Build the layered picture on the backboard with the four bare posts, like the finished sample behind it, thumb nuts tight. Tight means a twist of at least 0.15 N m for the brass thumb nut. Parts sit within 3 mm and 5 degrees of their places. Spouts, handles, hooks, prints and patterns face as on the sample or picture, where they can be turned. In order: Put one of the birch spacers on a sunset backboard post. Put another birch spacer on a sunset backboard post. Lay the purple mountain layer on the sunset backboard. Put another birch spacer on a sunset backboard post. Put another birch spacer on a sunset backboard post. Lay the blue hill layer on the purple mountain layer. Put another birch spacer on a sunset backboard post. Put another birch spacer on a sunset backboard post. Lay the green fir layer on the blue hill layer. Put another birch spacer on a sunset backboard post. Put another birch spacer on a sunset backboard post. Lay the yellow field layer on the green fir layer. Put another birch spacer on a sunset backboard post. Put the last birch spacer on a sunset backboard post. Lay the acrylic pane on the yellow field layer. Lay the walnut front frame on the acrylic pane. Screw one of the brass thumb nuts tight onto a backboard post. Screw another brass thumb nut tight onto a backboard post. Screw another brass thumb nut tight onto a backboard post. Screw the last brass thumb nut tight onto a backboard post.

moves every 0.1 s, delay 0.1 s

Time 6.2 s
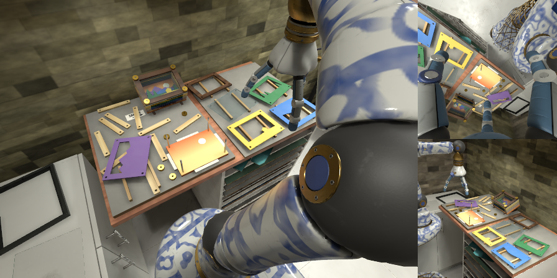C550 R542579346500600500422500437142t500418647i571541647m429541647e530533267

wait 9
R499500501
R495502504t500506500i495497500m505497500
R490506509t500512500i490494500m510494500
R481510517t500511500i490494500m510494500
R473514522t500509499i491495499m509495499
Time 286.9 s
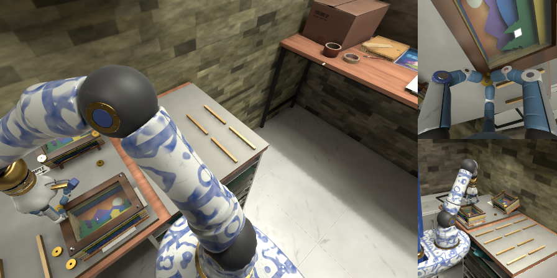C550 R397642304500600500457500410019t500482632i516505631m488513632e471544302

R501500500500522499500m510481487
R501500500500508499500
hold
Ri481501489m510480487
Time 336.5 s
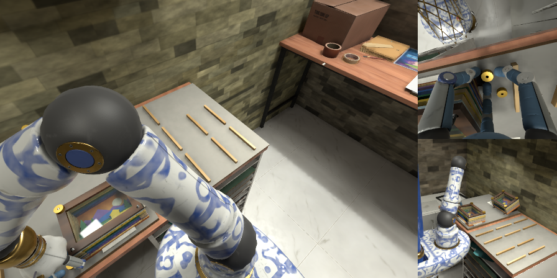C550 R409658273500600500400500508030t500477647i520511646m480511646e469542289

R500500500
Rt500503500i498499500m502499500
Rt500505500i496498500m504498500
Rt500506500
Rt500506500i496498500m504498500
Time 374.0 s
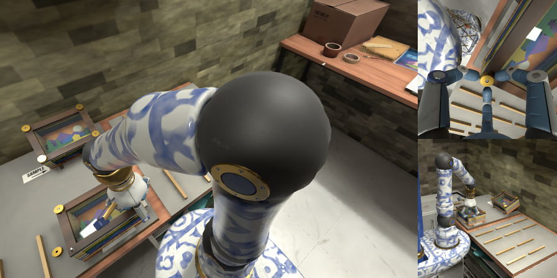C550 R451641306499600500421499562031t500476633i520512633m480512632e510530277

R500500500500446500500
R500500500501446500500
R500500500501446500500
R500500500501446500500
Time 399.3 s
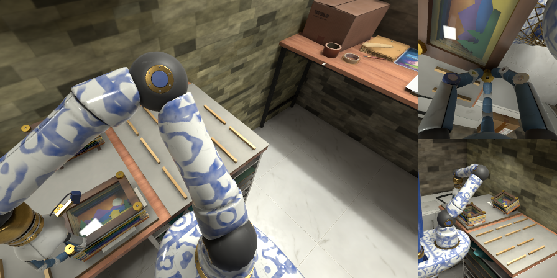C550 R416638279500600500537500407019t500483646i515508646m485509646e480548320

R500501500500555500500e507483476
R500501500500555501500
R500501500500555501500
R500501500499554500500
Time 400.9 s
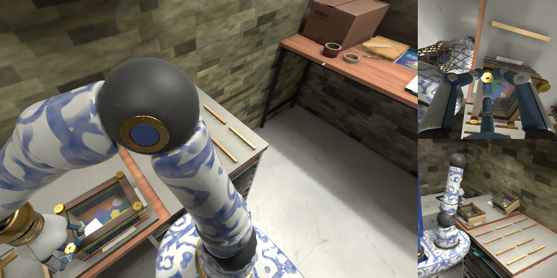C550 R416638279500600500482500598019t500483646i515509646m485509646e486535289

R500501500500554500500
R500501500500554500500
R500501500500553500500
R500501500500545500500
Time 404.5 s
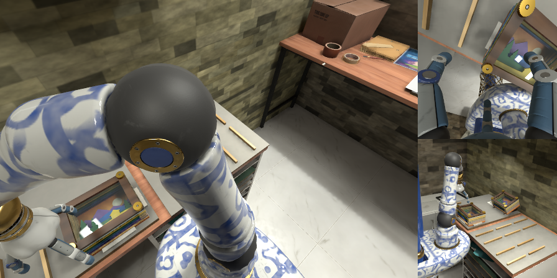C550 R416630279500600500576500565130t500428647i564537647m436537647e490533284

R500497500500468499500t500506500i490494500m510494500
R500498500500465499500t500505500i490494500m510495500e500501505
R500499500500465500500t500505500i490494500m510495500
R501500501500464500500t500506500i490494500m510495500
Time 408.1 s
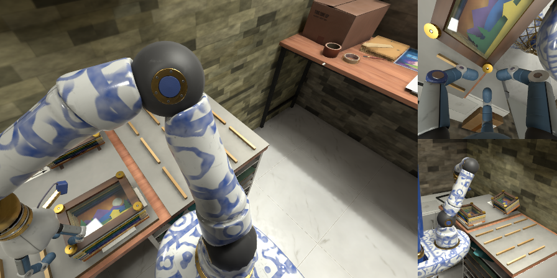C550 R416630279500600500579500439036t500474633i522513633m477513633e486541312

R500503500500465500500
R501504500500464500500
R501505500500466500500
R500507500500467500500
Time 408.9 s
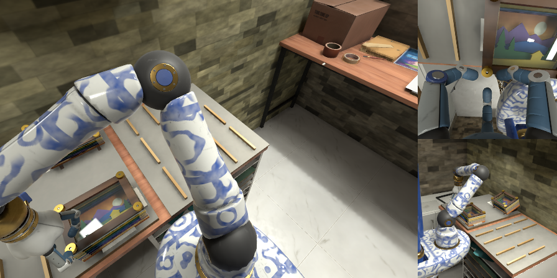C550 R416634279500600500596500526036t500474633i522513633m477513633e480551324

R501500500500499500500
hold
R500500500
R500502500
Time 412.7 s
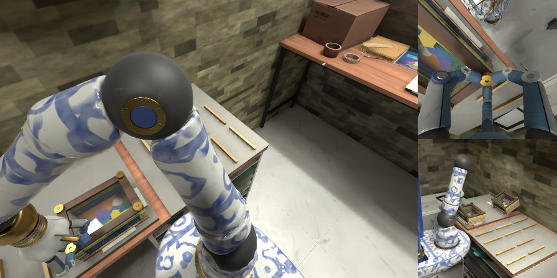C550 R416641279500600500428500430019t500481632i515508633m485508633e484536295

R501500500500554499500
R501500500500554499500
R501500500500553500500
R501500500500554500500
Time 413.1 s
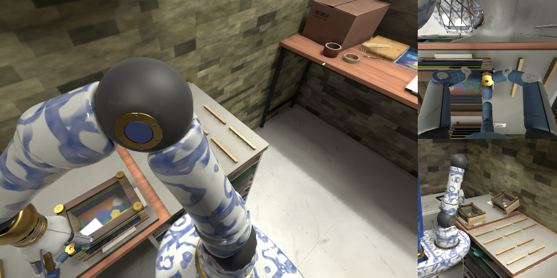C550 R416641279500600500400500506019t500481632i515508633m485508633e485535290

R501500500500554500500
R501500499500554500500
R501500499500555500500
R501500499500554499500
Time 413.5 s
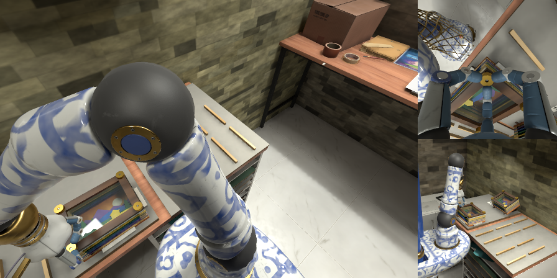C550 R416641279500600500438500578019t500481632i515508633m485508633e485535287

R501500499500553499500m507495495
R501500499500554500500
R500500499500555500500
R500500499500554500500
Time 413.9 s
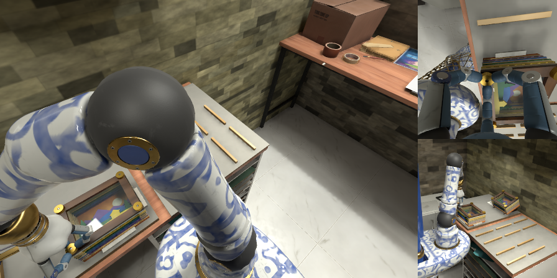C550 R416641279500600499516501599019t500481632i515508633m485508633e485535285

R500500499501554500500
R500500499500554499500m508495495
R500500499500552499500i492497495
R500500499500543500500
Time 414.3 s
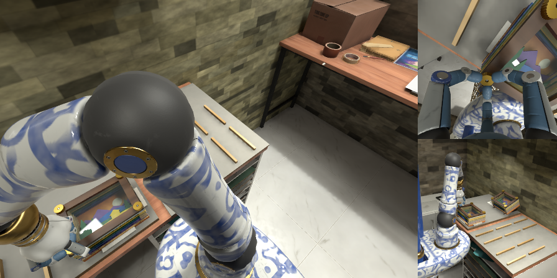C550 R416641279501600500583500555019t500481632i515508633m485508633e485534283

R499500499500531500500
R499500500500517500500
hold
hold
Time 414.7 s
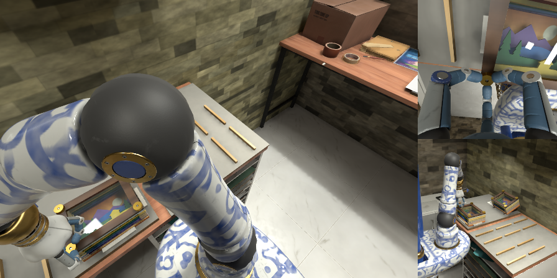C550 R416641279500600500596500528019t500481632i515509633m485508633e485534282

Rt500503498i494498496m506496496
R500499499500497500500t500501500i498499499m502499499
R500499499500487500500t500499500i501500500m499500500
R500499500500474500500t500498500i501500500m499501500
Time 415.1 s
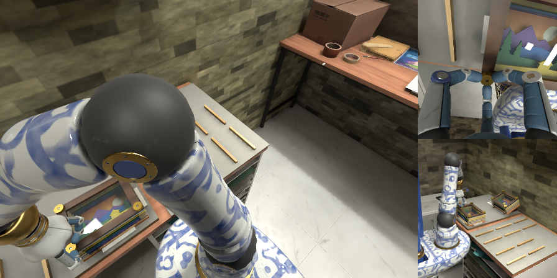C550 R416641279500600500593500537021t500481632i516509633m484509633e485534282

R500499500501460500500t500498500i501501500m498501500
R500500500501450500500t500497499i502501499e500500507
R500500500500446500500t500496500i504502500m497502500
R500500500500446500500t500498500i504501500
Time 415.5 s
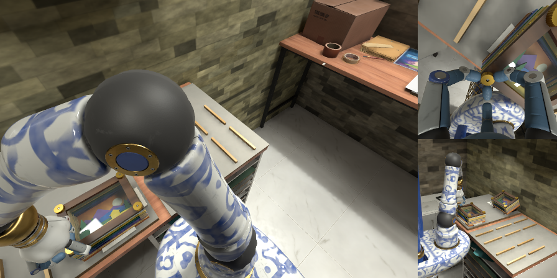C550 R416641279500600500547500588026t500477632i518511633m482510633e485534284

R500500500500446501500i503501500m497502500
R500500500500446501500
R500500501500445500500
R500500500500446500500
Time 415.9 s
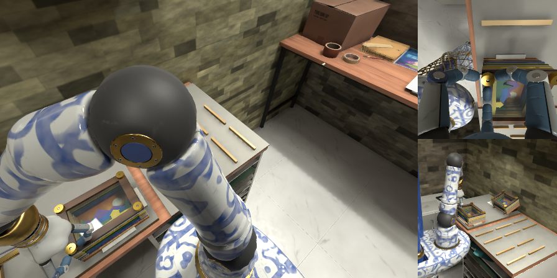C550 R416641279499600500466500594031t500477632i521512633m480511633e485535286

R500500500500446500500
R501500500500445500500
R500499500500445500500
R500499500500446500500
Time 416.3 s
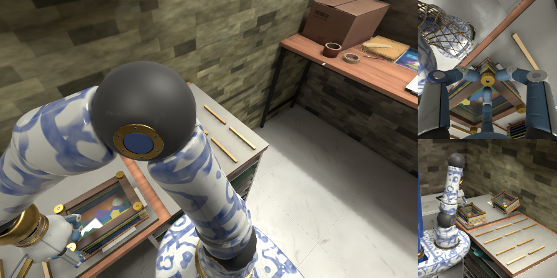C550 R416641279500600499407500538031t500477632i521512633m480512633e485535289

R500500500500446500500
R500500500500446501500e499502512
R500500500500446501500
R500500501500446500500
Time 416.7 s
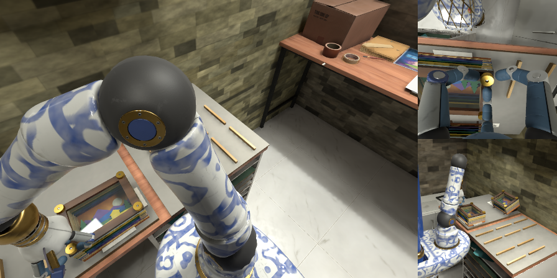C550 R416641279499600499410499457031t500477632i521512633m480512633e485536293

R500500500500446500500
R500500500500446500500
R500500500500446500500
R500500500500446500500
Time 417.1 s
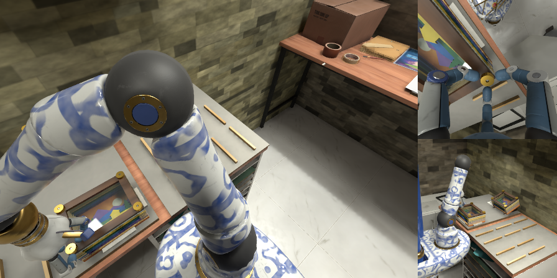C550 R416641279501600499471499404031t500477632i521512633m480512633e484537299

R500500500500446501500
R500500500500447501500
R500499500500445500500e496510523
R500500500500445500500
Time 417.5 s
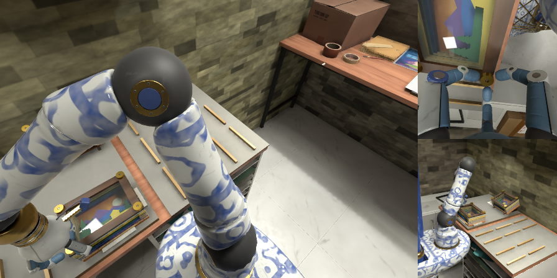C550 R416641279501600499552499415031t500477632i521512633m480512633e482541307

R500500500500446501500
R501500499500446501500
R500500500500446500500
R500500501500448500500t500503501i497499500m503498500
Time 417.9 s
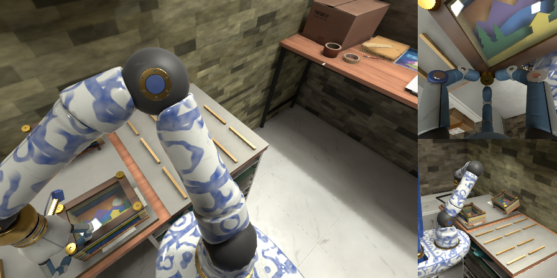C550 R416641279501600500598499481031t500477632i521512633m480512633e480547318

R500500500500456500500t500506501i495498500m505497500
R501500500500468500500t500505500m505497499
R500501500500482500500t500504500i495497500m505497500
R500502500500496500500t500499500i495497500m505497500
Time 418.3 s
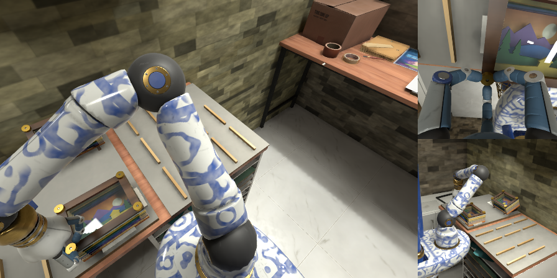C550 R416641279501600500595499531021t500481633i516510633m484509633e478552324

R500501500500512500500i498498500m501500500
R500501500500526500500t500501498i497498497m503499497
R500501500500541500500t500504497i495497495m506497495
R500501500500550500500t500506497i493497495m508495495
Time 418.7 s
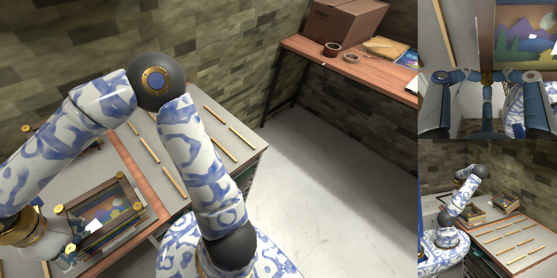C550 R416641279501600500600499496020t500481632i516508632m485509632e480548319

R500500500500554500500t500505498m507495496
R500500500500555500500
R500500500500555499500
R500500500500554499500t500504498
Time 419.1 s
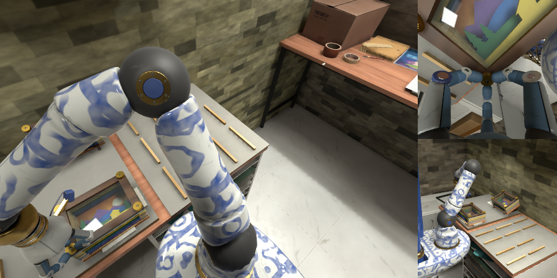C550 R416641279501600499563499423019t500482632i515508632m485508632e482541308

R500500500500553500500
R500500500500554500500
R500500500500554499500
R500500500500554499500
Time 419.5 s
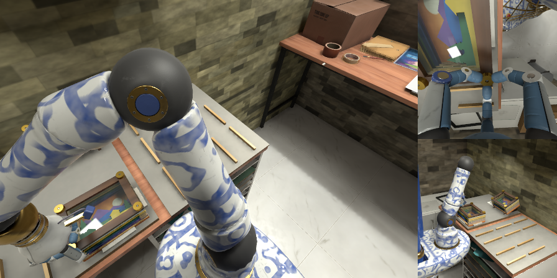C550 R416641279501600499486499401019t500482632i515508632m485508632e483538299

R501500500500554500500
R501500500500554500500
R501501500500554499500
R501501500500554499500
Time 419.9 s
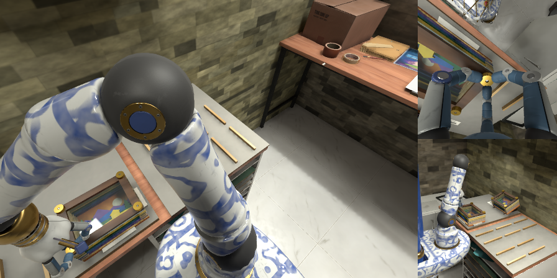C550 R416641279500600499417500444019t500482632i515508632m485508632e484536293

R501500500500554500500
R501500500500554500500
R501501500500554500500
R501501500500554500500
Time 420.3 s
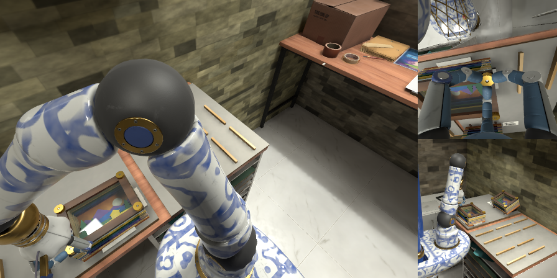C550 R416641279499600499403500524018t500482632i515509632m485508632e485535289

R501500500499555499500
R501501500499555499500m507494495
R501501500500554500500
R501500499500554500500
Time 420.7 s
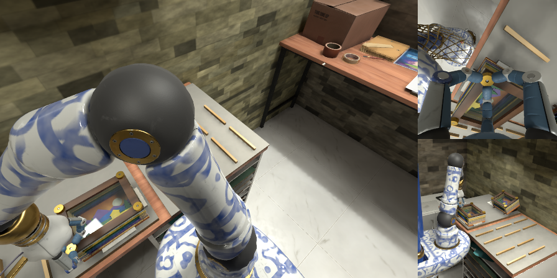C550 R416641279499600499453500588018t500482632i515509632m485508632e485535286

R501501499500554499500
R501501499500554499500
R500500499500554500500
R500500500500554500500
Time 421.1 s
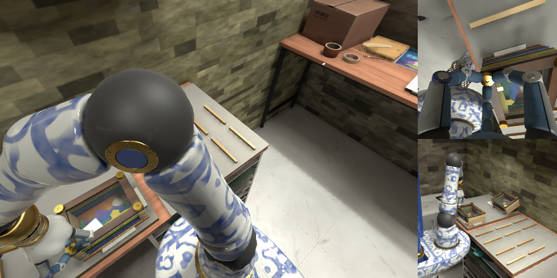C550 R416641279500600500533500594018t500482632i515509632m485508632e485534284

R500501500500554499500
R500501500500552499500
R500500499500543500500
R500500499500533500500
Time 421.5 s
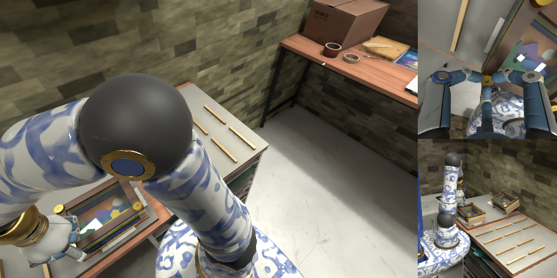C550 R416641279500600500589500545018t500482632i515509632m485507632e485534282

R500501500500518500500
hold
hold
R500500500t500503499i495498498m505497497
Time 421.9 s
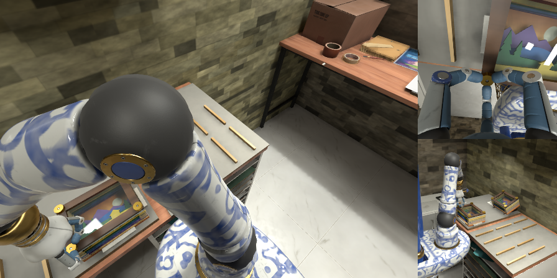C550 R416641279500600499595500530018t500482632i515508632m485507632e485534282

R500499500501497500500t500501499i498499499m502499499
R500499500501486500500t500499500i501500500m499500500
R500500500500473500500t500499500i501501500m499501500
R500500500500460500500t500498500i502501500m498501500
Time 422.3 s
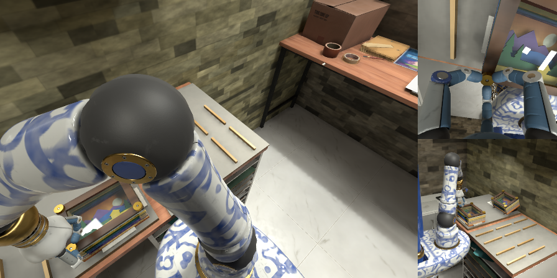C550 R416641279500600500587500549021t500481632i516509632m484508632e485534282

R500500499500450500500t500497500i502501500
R500500500500447500500t500496500i504501500m497502500e500501508
R500499500500446501500
R500499500500446501500m497502500
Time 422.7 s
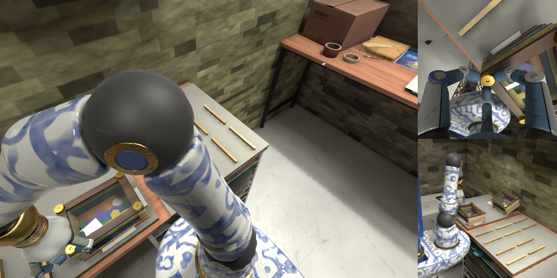C550 R416641279500600500526500596028t500477632i519511633m481510632e485534285

R500500500501445500500i501501500
R500500501501446500500m499501500
R500500500500446500500m500501500
R500500500500445500500m500501500
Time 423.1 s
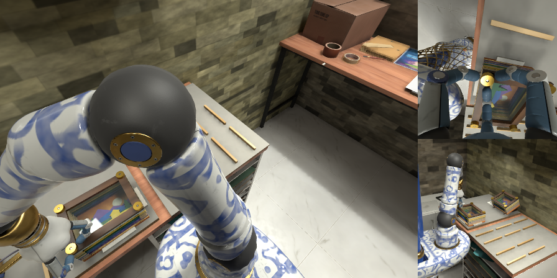C550 R416641279499600500446499584030t500476632i520511633m480511632e485535286

R500500500500445500500
R500500500500446500500
R500500500500446500500
R500500500500446500500
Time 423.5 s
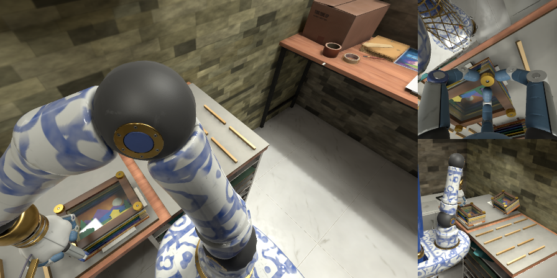C550 R416641279499600500401499516031t500476632i520512633m480512633e485535289

R500500500500446500500e500501511
R500500501500445501500
R500500501500446500500
R501500500500446500500
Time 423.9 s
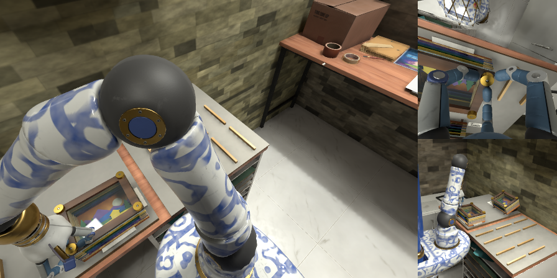C550 R416641279500600499422499438031t500476632i520512633m480512633e485536293

R500500500500446500500
R500500500500446500500
R500499500500446501500
R500499500500446501500e498506519
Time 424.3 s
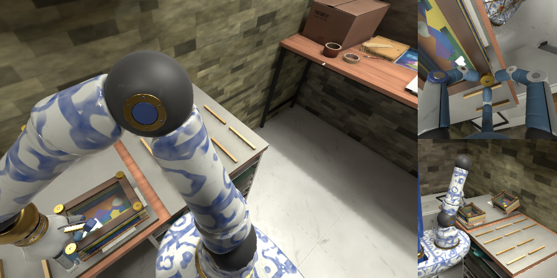C550 R416641279500600498493498400031t500476632i520512633m480512633e484537299

R500500500501445500500
R500500500500446500500
R500500500500446500500
R500500500500446501500
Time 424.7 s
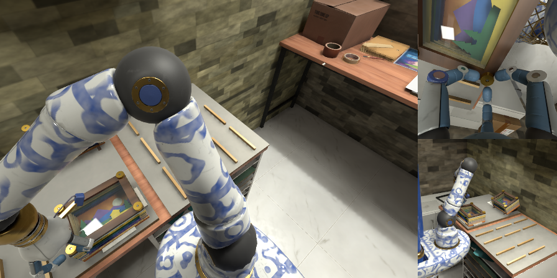C550 R416641279501600499570499428031t500476632i520512633m480512633e482541309

R500500500500446501500
R501500500500446500500
R500500500500447500500t500503500i498499500m502499500
R499500500500456501500t500505500i496498500m504498500
